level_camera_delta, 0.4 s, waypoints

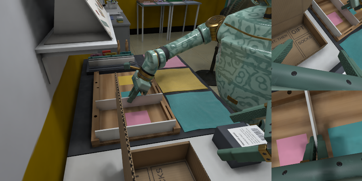R -30 459 598, -49 87 -9, -18 0 98, 5. L 200 280 242, -58 71 41, 57 -1 82, 110. Base. Camera 522, -1 57 82, 100 1 0

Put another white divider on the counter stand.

R500505500500499500495 L500500500500500499500 B500500500
